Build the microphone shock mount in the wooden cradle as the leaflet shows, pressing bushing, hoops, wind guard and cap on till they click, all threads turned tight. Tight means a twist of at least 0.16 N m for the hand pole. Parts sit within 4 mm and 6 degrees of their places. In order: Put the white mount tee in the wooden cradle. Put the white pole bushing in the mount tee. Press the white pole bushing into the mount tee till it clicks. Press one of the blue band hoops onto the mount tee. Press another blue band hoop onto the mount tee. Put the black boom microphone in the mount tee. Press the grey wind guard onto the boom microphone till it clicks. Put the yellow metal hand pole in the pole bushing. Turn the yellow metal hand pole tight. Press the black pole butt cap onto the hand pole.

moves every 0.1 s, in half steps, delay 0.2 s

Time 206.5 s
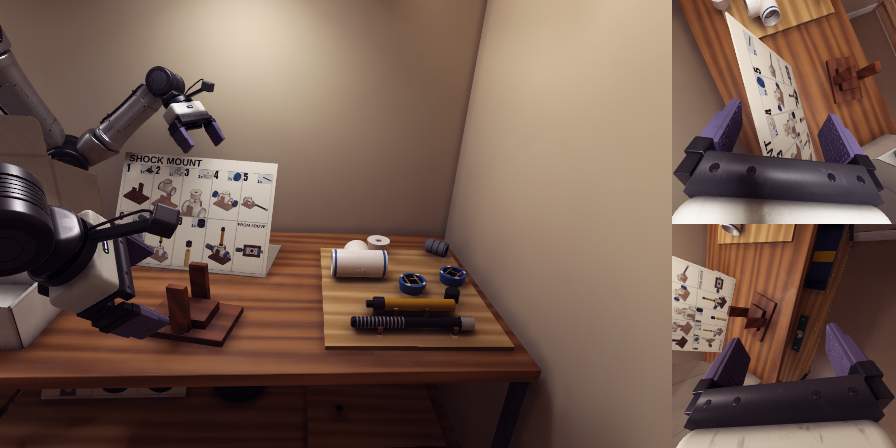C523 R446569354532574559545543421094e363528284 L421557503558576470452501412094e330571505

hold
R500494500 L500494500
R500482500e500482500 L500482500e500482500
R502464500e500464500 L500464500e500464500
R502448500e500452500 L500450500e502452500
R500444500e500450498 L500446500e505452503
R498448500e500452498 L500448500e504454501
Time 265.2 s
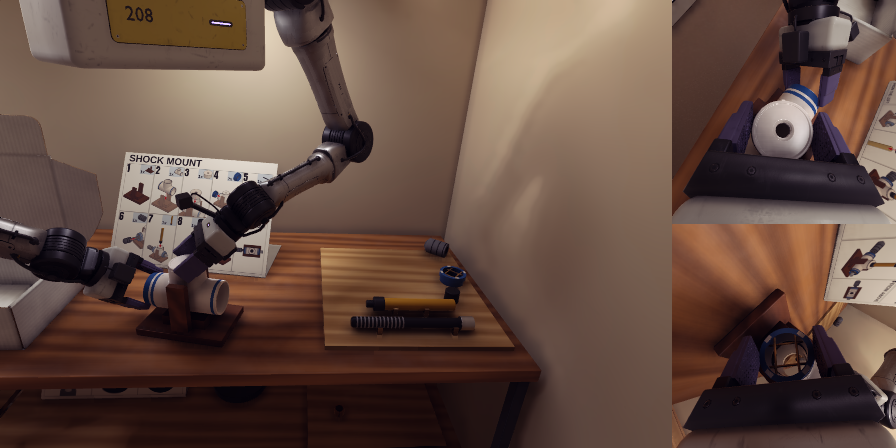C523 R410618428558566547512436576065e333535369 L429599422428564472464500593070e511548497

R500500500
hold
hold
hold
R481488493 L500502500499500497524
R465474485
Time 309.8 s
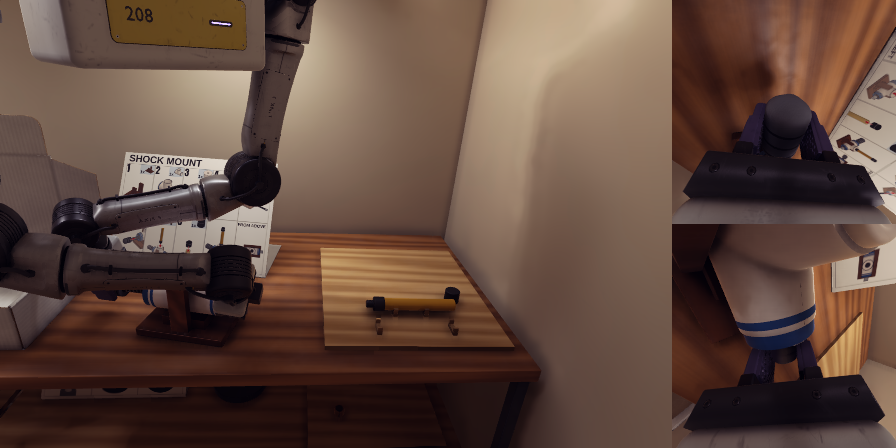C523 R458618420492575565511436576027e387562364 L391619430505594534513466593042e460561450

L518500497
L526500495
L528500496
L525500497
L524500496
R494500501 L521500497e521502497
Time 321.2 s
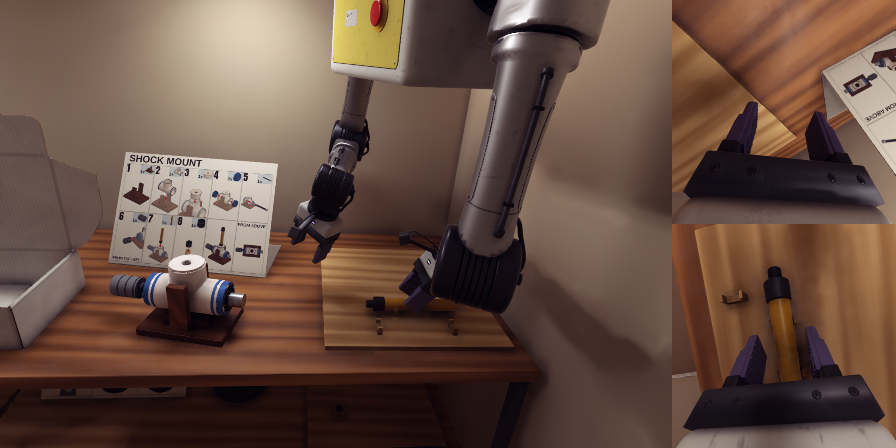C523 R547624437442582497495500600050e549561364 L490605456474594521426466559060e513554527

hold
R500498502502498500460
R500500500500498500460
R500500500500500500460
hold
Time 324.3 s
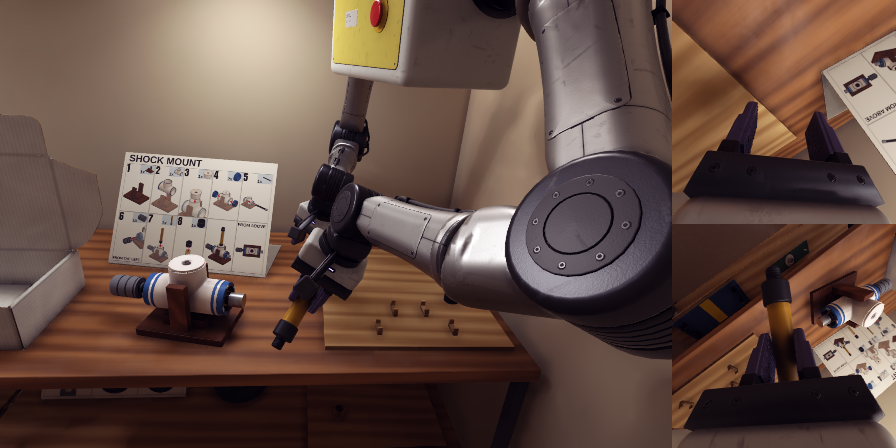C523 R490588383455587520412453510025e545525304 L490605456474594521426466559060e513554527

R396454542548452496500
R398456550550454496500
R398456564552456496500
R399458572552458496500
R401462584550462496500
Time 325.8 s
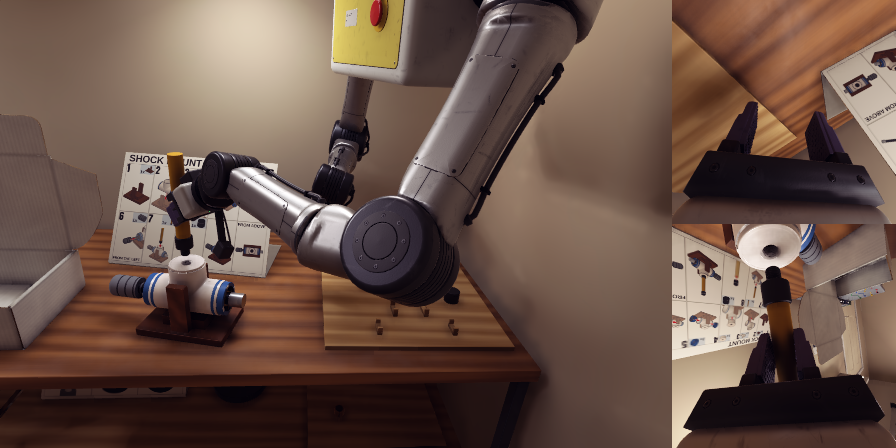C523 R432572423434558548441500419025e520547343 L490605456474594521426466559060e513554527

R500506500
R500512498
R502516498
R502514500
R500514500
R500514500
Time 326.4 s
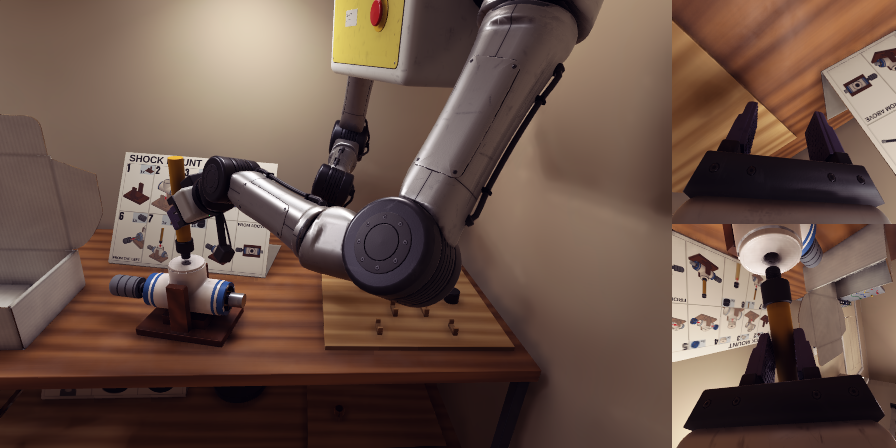C523 R432574423434558548441500419025e521547344 L490605456474594521426466559060e513554527

R500512500
R502510500
R500512498498500498500
R500512498
hold
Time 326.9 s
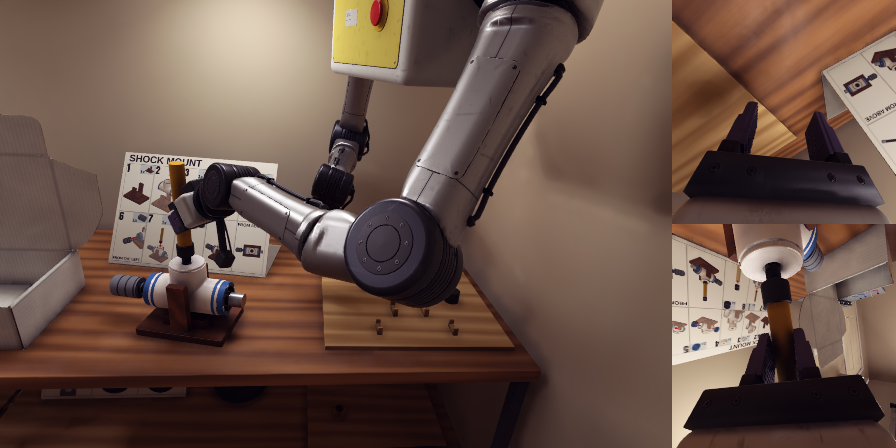C523 R432576423434557548441500419025e521547344 L490605456474594521426466559060e513554527

hold
R502510502
R502508502
R500508502
R498508500
R498508496
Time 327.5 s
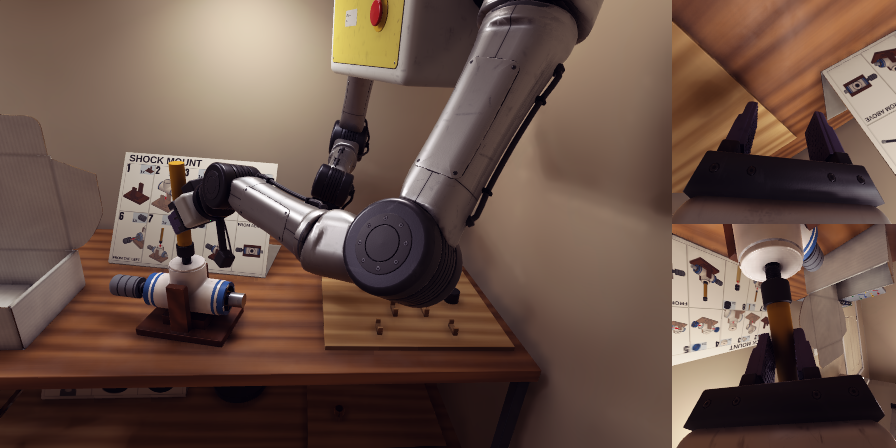C523 R432576423434557548441500419025e521547344 L490605456474594521426466559060e513554527

hold
R500508494
hold
R502508496
R504508498
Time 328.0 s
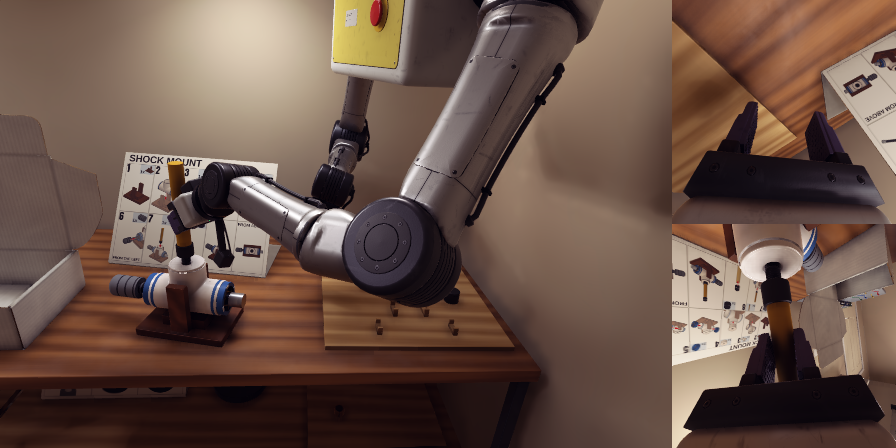C523 R432576423434558548441500419025e521547344 L490605456474594521426466559060e513554527

hold
R504508500
R504508502
R504508504
R502508504
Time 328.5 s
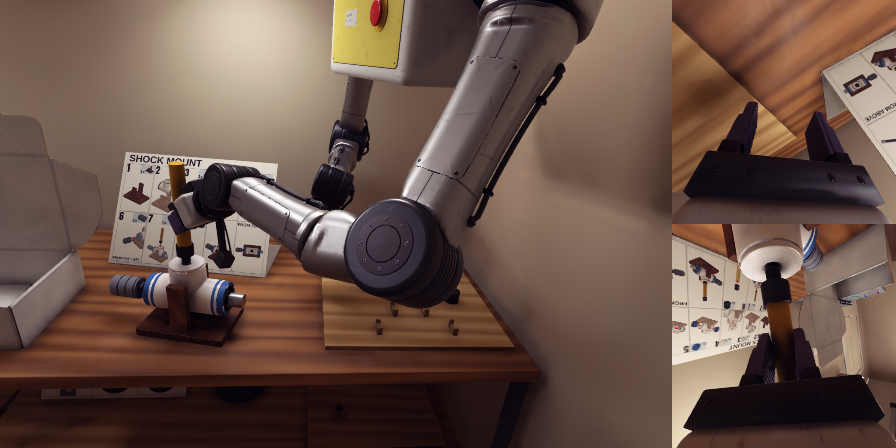C523 R432576423434557548441500419025e521547344 L490605456474594521426466559060e513554527

R500508500
R500510498
R500512496
hold
hold
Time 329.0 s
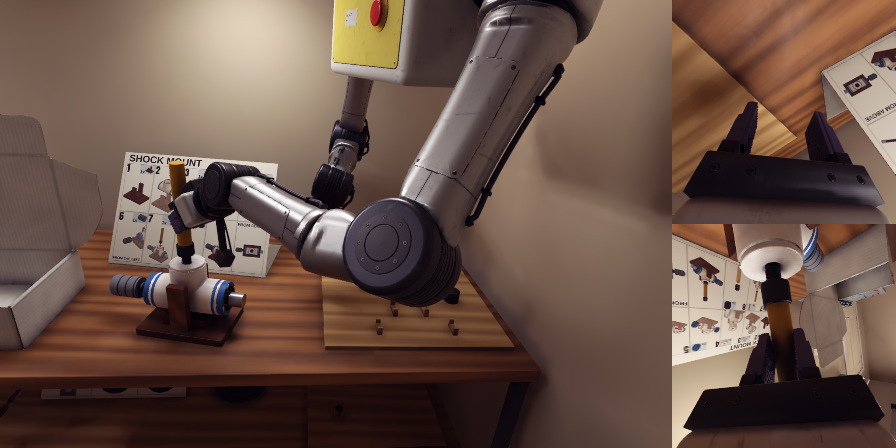C523 R432576423434558548441500419025e521547344 L490605456474594521426466559060e513554527

R502512498
hold
hold
R502510502
R500508504
R498508502
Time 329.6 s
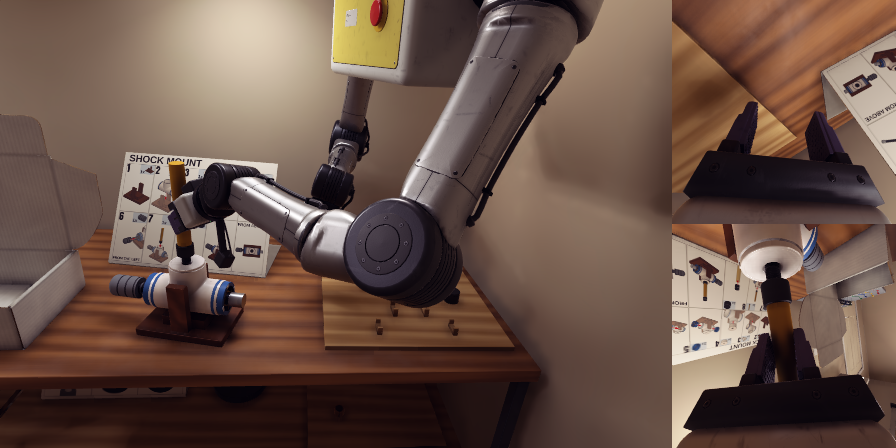C523 R432576423434557548441500419025e521547344 L490605456474594521426466559060e513554527

hold
R498508496
R498508494
R498508494
R502508494
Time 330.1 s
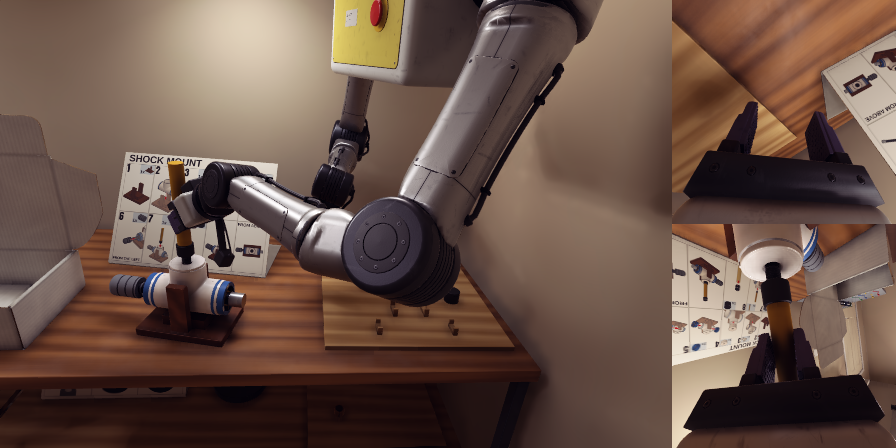C523 R432576423434558548441500419025e520547344 L490605456474594521426466559060e513554527

R504508496
R506508496
R506508500
R506508502
hold
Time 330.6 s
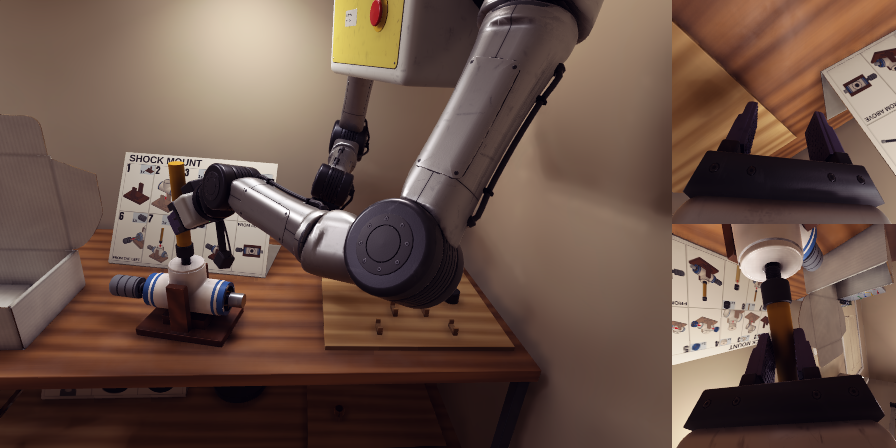C523 R432576423434557549441500419025e521547343 L490605456474594521426466559060e513554527

R504508504
R502508504
R500508502
R500510498
R500512496
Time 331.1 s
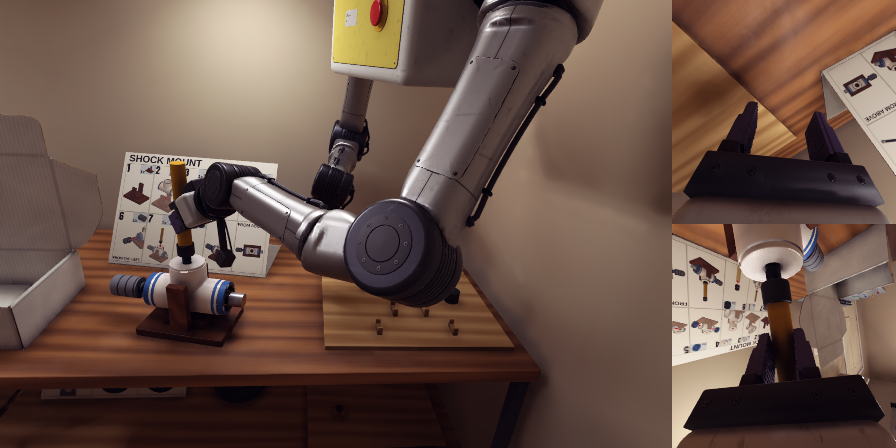C523 R432576423434557548441500419025e521547344 L490605456474594521426466559060e513554527

hold
hold
hold
R502510502
R500508504
R498508504
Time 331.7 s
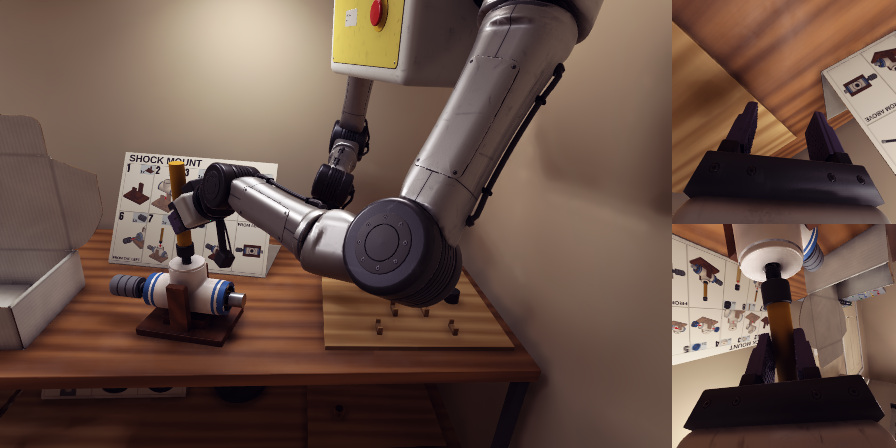C523 R432576423434557548441500419025e521547344 L490605456474594521426466559060e513554527

R496508500
R496508496
R496508492
R500508492
R502508494
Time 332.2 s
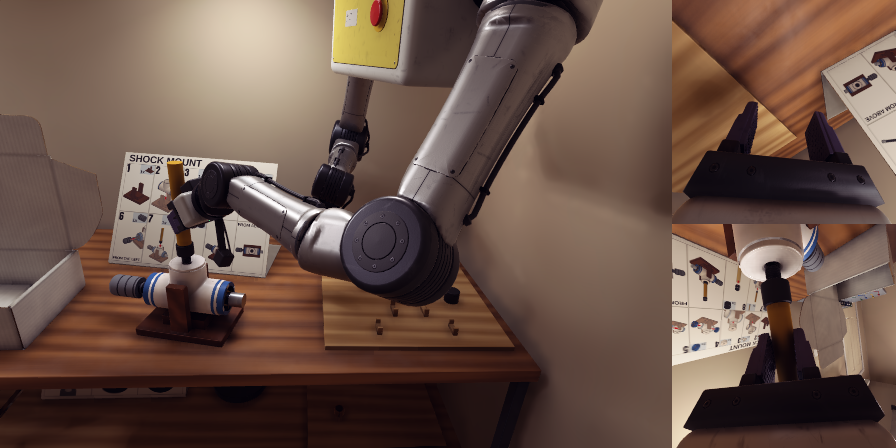C523 R431576423434558548441501419025e520547344 L490605456474594521426466559060e513554527

R506508494
R508508496
R508508498
R508508502
R504500506
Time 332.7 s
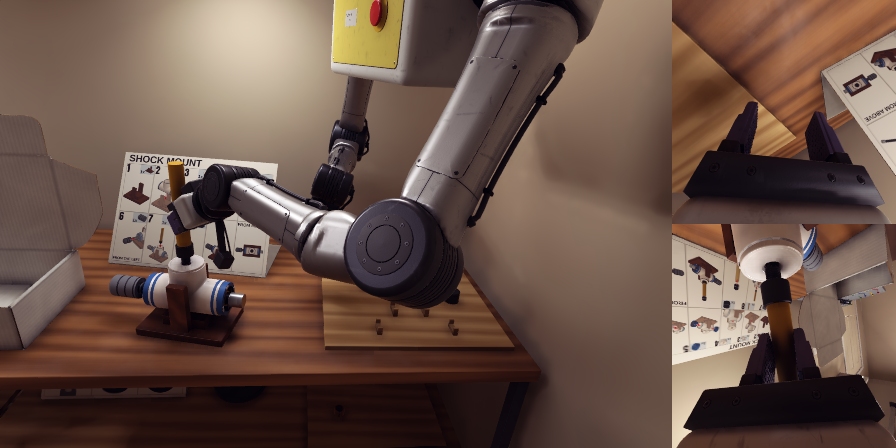C523 R432577423434557548441500419025e521547343 L490605456474594521426466559060e513554527

R500500508
R498500506
R496500502
R496500498
R498502496
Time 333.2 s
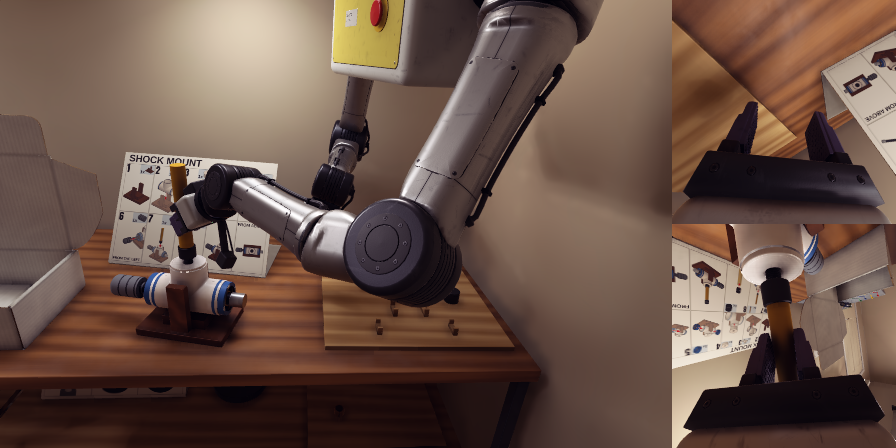C523 R432577424434559547441500419025e521548344 L490605456474594521426466559060e513554527

hold
R500502498
hold
hold
hold
R500506500
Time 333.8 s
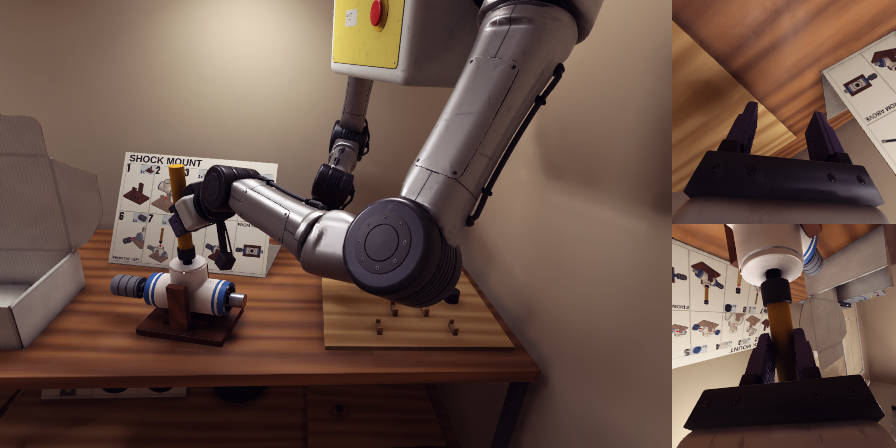C523 R432578423434558548441500419025e521547344 L490605456474594521426466559060e513554527

R500512500500500500517
R500512502
hold
hold
hold
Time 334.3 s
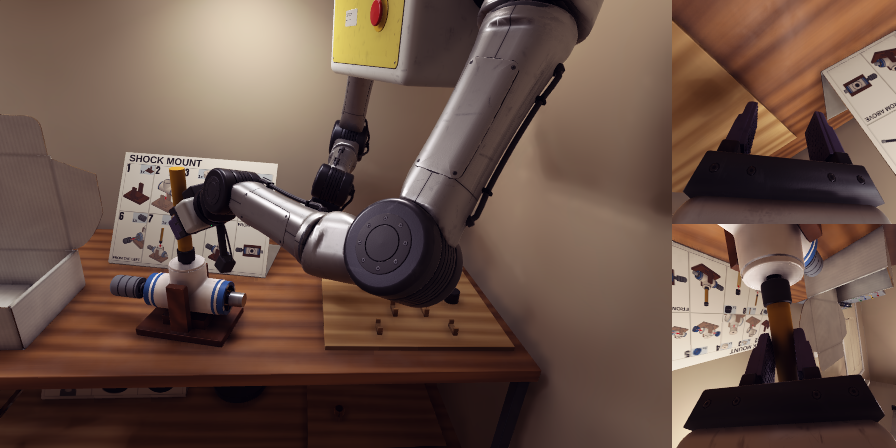C523 R432579423434558548441500419025e521547344 L490605456474594521426466559060e513554527

hold
hold
hold
R514488489
R529474477
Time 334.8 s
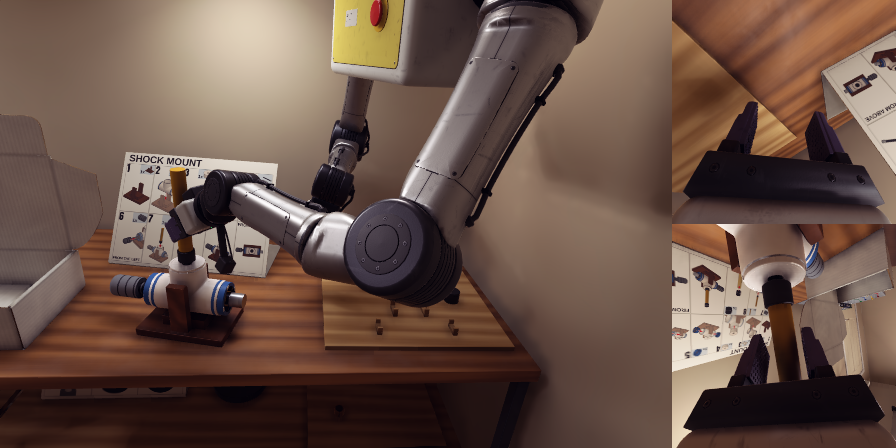C523 R432580423434558548441500419042e521548345 L490605456474594521426466559060e513554527

R541464467
R543456468500500498504
R533434475492500494500e505486466
R517414487483500485505
R500400498473502475500
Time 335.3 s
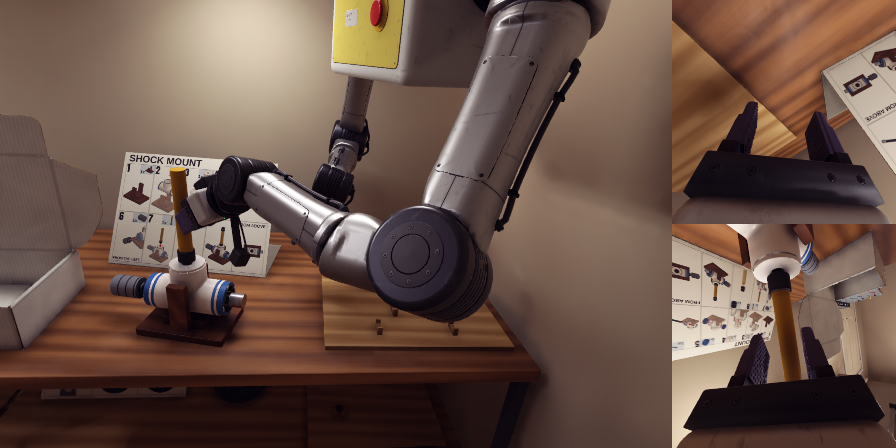C523 R441572417435559547441500419042e526546337 L490605456474594521426466559060e513554527

R492402504463506465507
R488404508457512458500
R486408511456518454500
R477416515456522452500e374404561
R471432521458526454500e389408574
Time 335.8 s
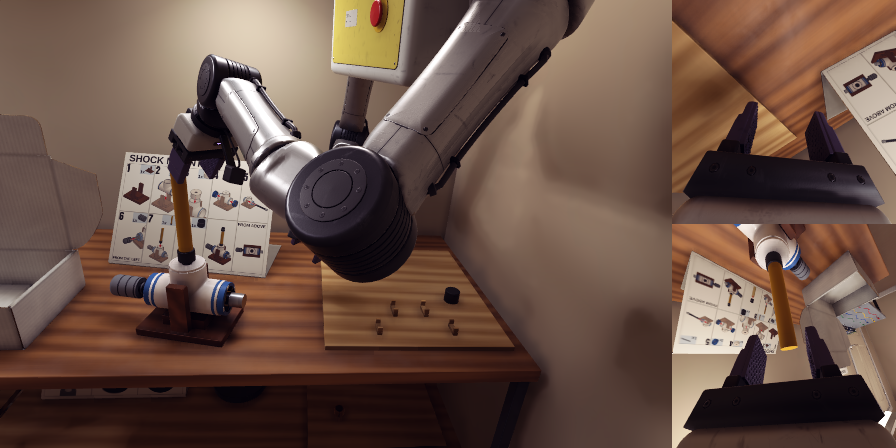C523 R440548417456585530436494423050e506534336 L490605456474594521426466559060e513554527

R467474527463526459500e417430579
R469520525469526463500
R479552517477520471500
R488556510485514481500
R496538502
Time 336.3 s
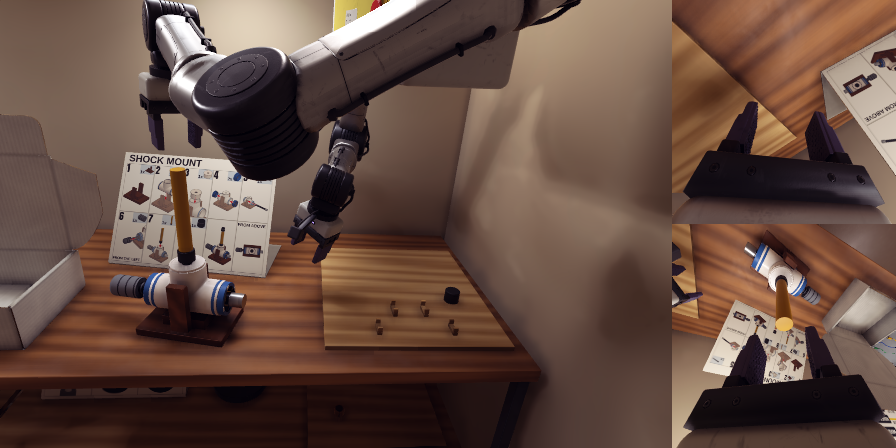C523 R433541422495600505420498441050e482515353 L490605456474594521426466559060e513554527

hold
R500502500
hold
R500502500
R500514500
R500530500
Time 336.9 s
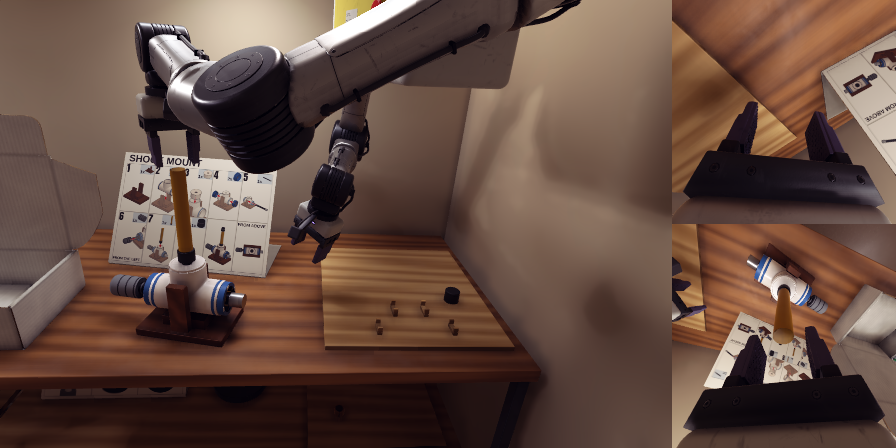C523 R432547422500600500417500444050e480514358 L490605456474594521426466559060e513554527

R500542502498500500500
R500544502
R500540502
R500530500
R500516500
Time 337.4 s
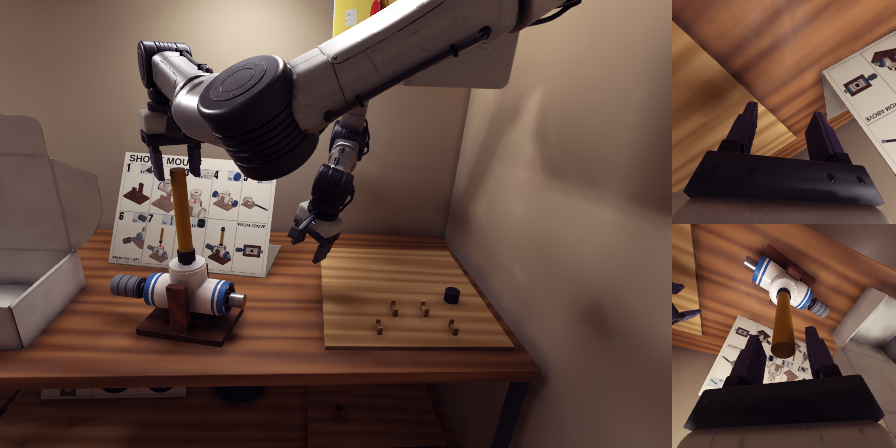C523 R432555423500600499417500444050e482517359 L490605456474594521426466559060e513554527

hold
hold
R500500500500500500494
hold
hold
hold
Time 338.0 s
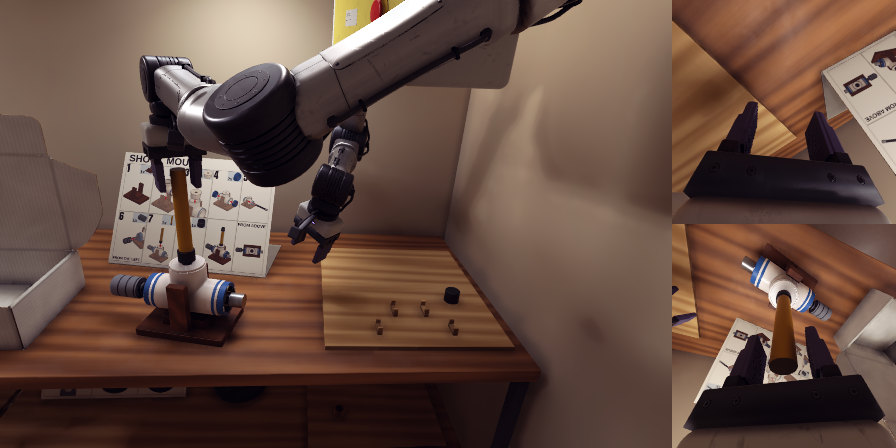C523 R432559423500600499417500444050e483518359 L490605456474594521426466559060e513554527

R500500500500500500494
hold
R500500500500500500494
hold
R500500500500500500494
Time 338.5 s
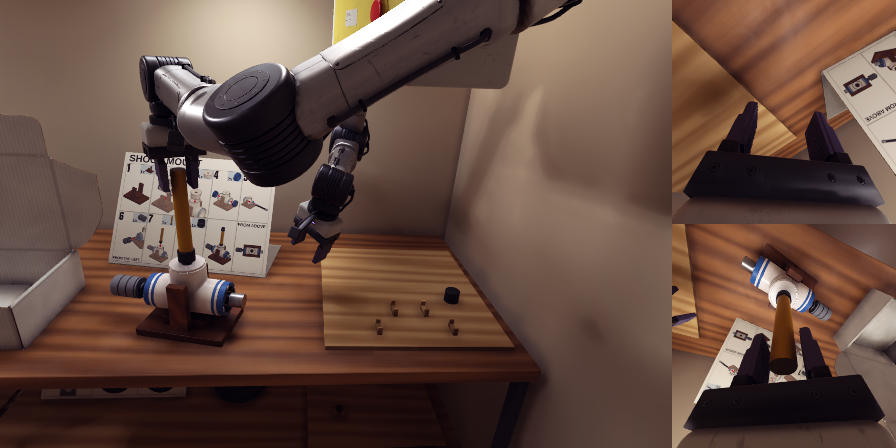C523 R432559423500600499417500444033e483518359 L490605456474594521426466559060e513554527

hold
R500500500500500500494
hold
R500500500500500500494
hold
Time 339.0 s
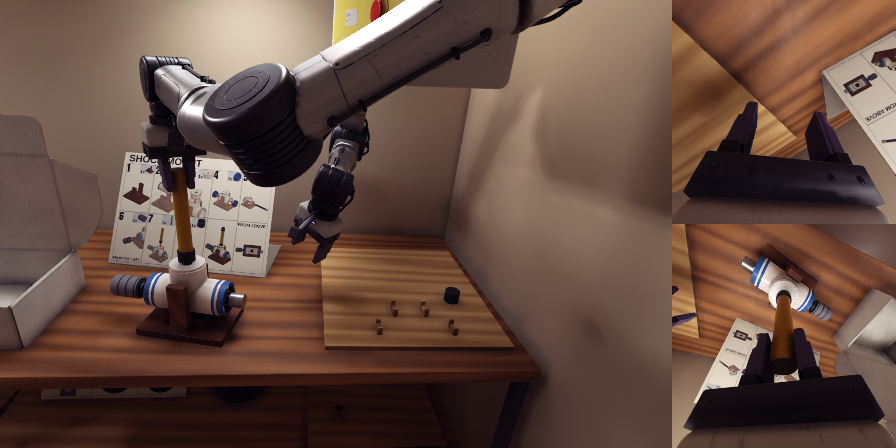C523 R432559423500600499417500444026e483518359 L490605456474594521426466559060e513554527

hold
R500500500500544500500
R500500500500590500500
R500500498500614500500e492486492
R500500498500614500500e498498498
R500500500500614500500e504506502
R498500500500614500500e498496500
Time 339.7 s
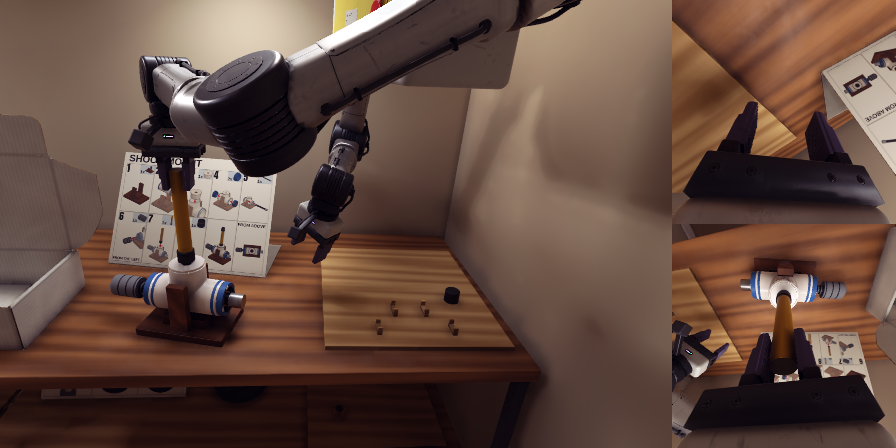C523 R432559423500600500400500500026e481515357 L490605456474594521426466559060e513554527

R500500500500614500500e500502502
R500500500500616500500e498496498
R500500500500616502500e502502500
R498500500500616500500e500500500
R498500500500614500500e502504502
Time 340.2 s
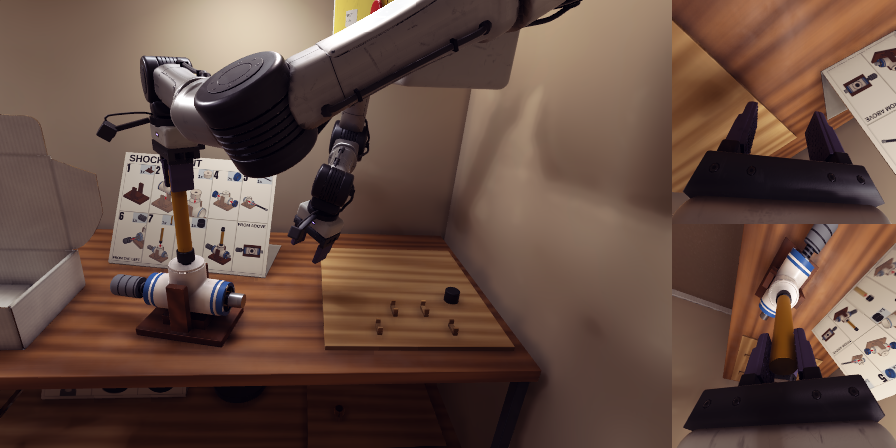C523 R433559423500600499447501585026e481515358 L490605456474594521426466559060e513554527

R498500500500614500500
R500500500500614500500e490480492
R500500500500608500500
R500500500500570500500
R498500500502528500500
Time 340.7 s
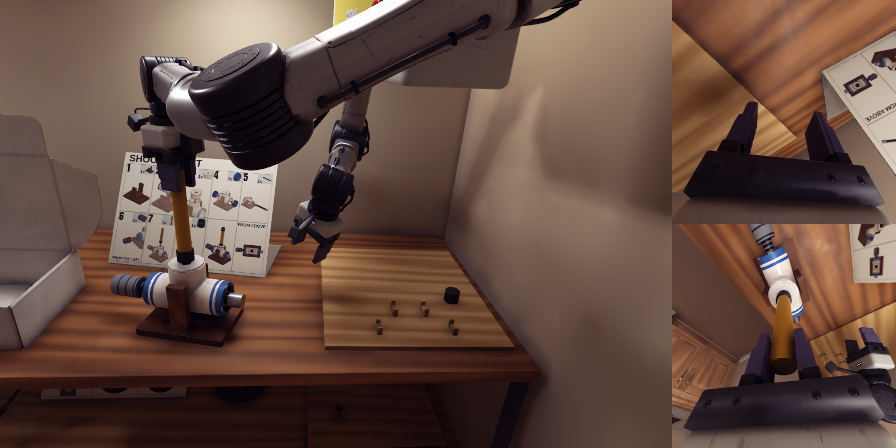C523 R432559422500600499544501590026e480513357 L490605456474594521426466559060e513554527

hold
hold
R500500502
hold
R500500502500500500512
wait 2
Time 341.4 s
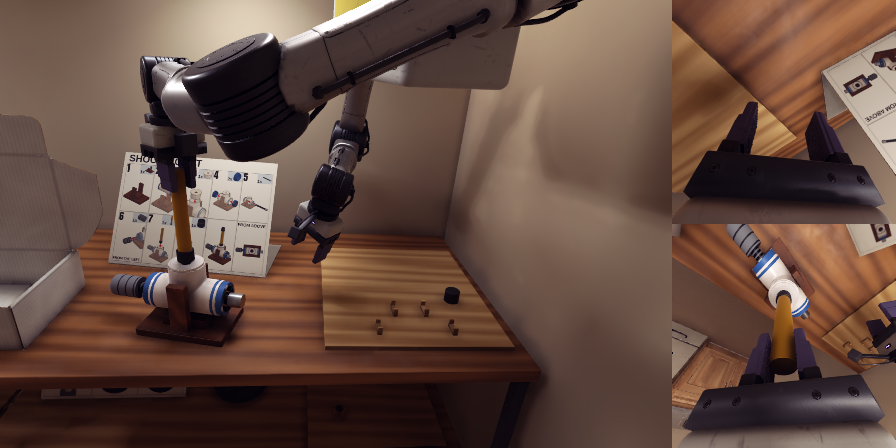C523 R432559422500600499562501579026e479511356 L490605456474594521426466559060e513554527

hold
hold
hold
hold
hold
hold
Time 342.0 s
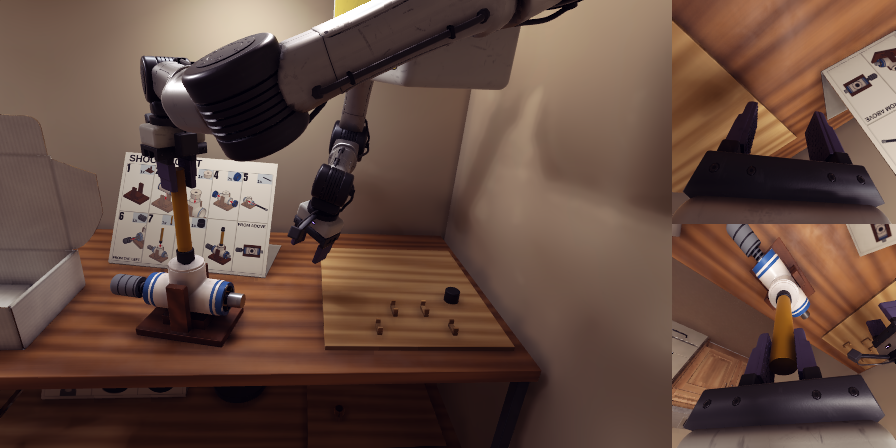C523 R432559423500600499562501579029e479511356 L490605456474594521426466559060e513554527

hold
R500500500500478500500
R500500500500434502500e510520504
R500500500500400502500
R502502500500388500500
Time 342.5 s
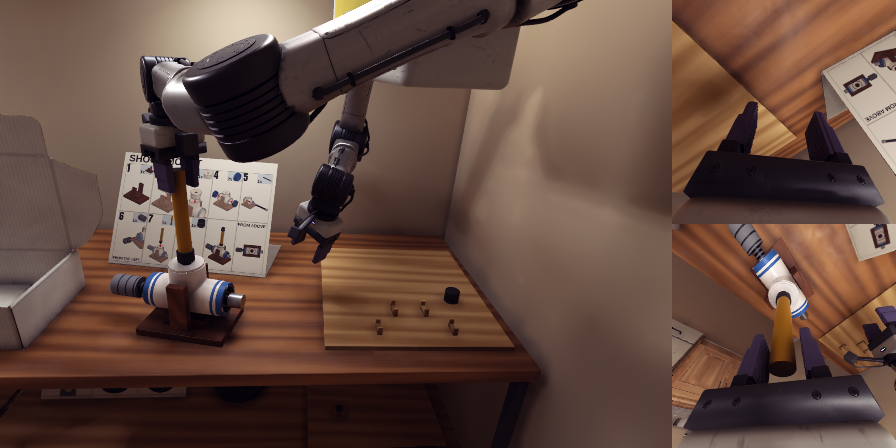C523 R432559423500600499553501585038e479511356 L490605456474594521426466559060e513554527

R500500500500388500500e517532515
R500500500500388500500
R500500502500386502500
R500502500500386502500e517534519
R500500500500388500500
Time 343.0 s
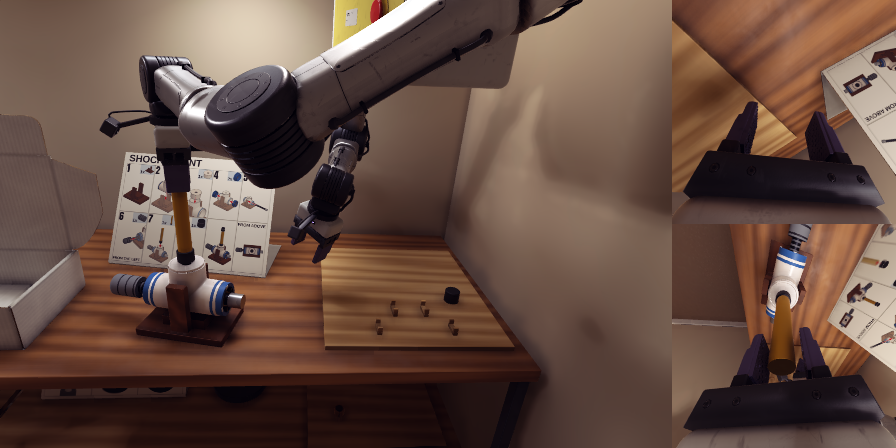C523 R432559423500600500459500591038e483519359 L490605456474594521426466559060e513554527

R500502500500388500500e521536525
R500500500500388500500
R502502500500386500500
R500500500498386500500e513520521
R500500500498388500500e506510512
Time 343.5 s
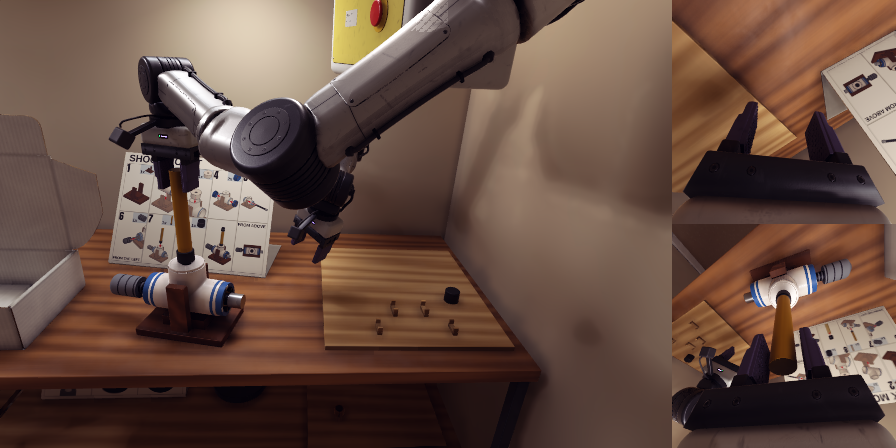C523 R432559423500600500401500515038e488527365 L490605456474594521426466559060e513554527

R500500500500388500500e502502504
R500500498500388502500e500500500
R498500500500388502500e502502502
R500500500500386500500e502504504
R500500500500386500500e500500502
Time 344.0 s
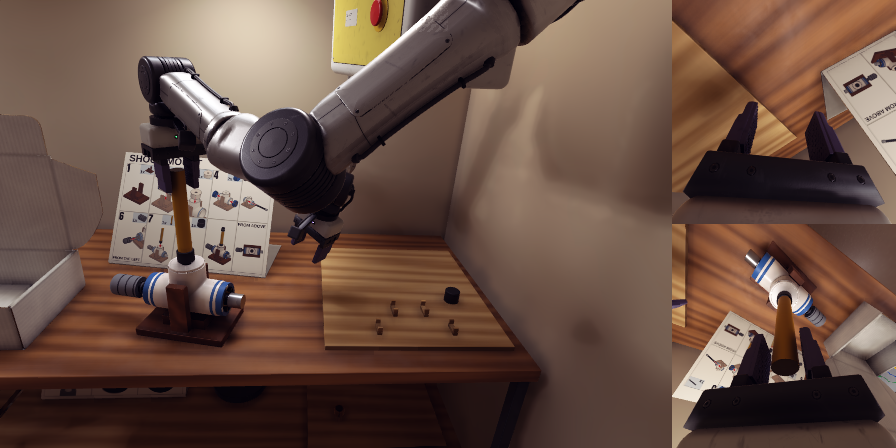C523 R432559423500600499434499425038e490530367 L490605456474594521426466559060e513554527

R500500500500388500500e498498498
R500500500500388500500e498498500
R500500500500386500500e502502502
R500500500500386500500e500500500
R500500500500388500500e498498498
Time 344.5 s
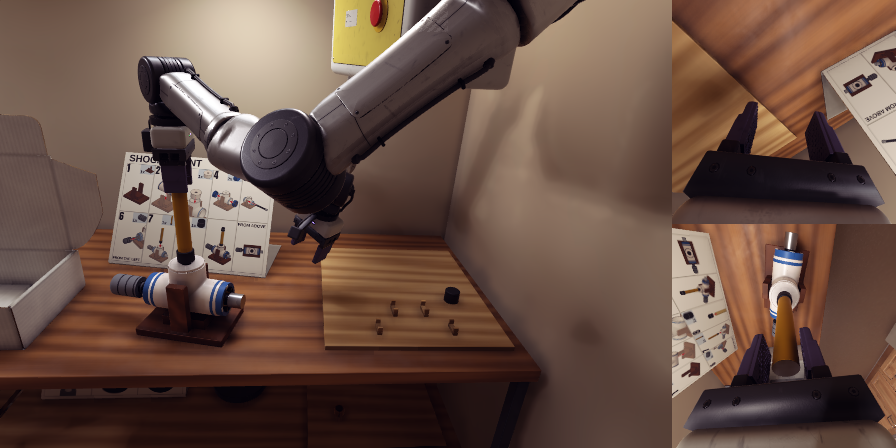C523 R432559423500600499527499404038e490530368 L490605456474594521426466559060e513554527

R500500500500388502500e500498498
R500500500500386502500e502500500
R500500500500386500500e500500500
R500500500500386500500
R500500500500412500500
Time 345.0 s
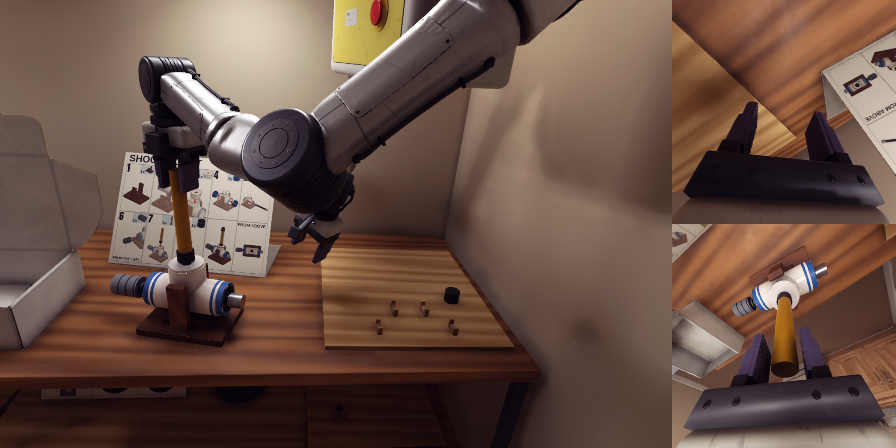C523 R432559423500600499596500471038e490530368 L490605456474594521426466559060e513554527

R502500502500454500500
hold
hold
R500500500500500500494
hold
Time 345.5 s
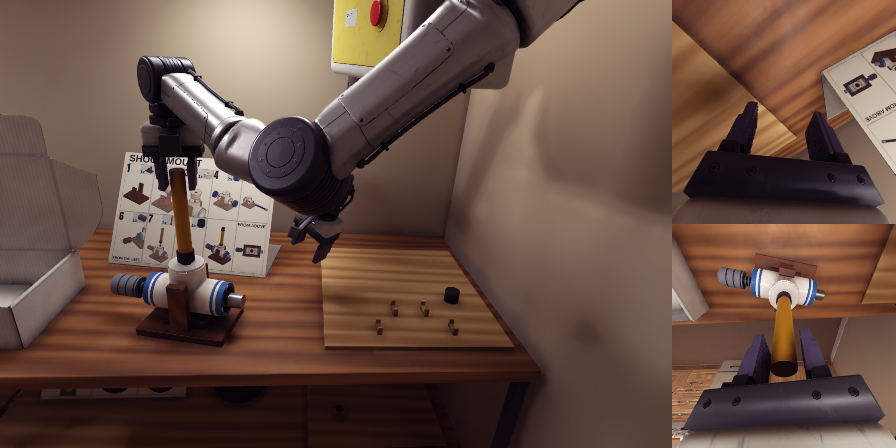C523 R432559423500600499598500521038e491533371 L490605456474594521426466559060e513554527

hold
hold
R500500500500500500494
R500500500500500500494
R500500500500500500494
R500500500500500500494
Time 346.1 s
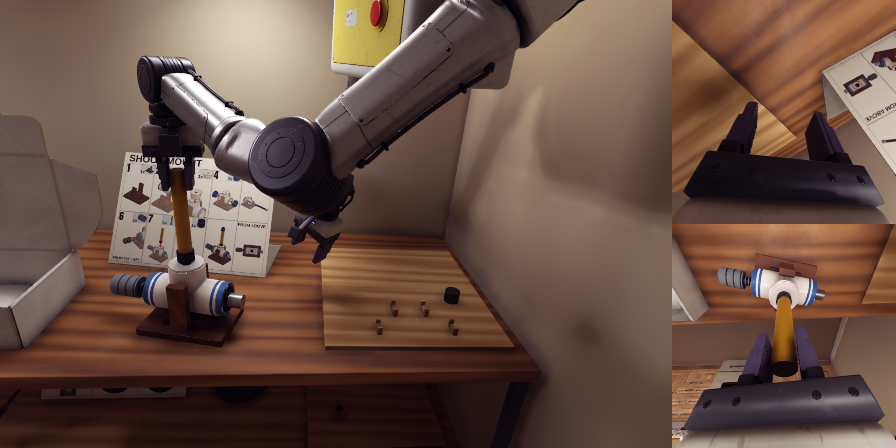C523 R432559423500600499598500521026e491533371 L490605456474594521426466559060e513554527

hold
R500500500500500500494
R500500500500524500500
R500500500500568500500
R500502500500602500500
R500502500500612500500
